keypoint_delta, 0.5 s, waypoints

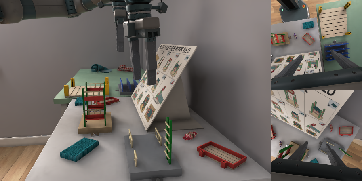R 24 110 617, 8 100 5, 45 1 -89, 78. L -74 40 1014, 0 100 0, -13 0 99, 128. Base. Camera 1085, 0 23 97, 100 0 0

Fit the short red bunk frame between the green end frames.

R581515442577499492454498474 L500500500500500500500500500 B500500500
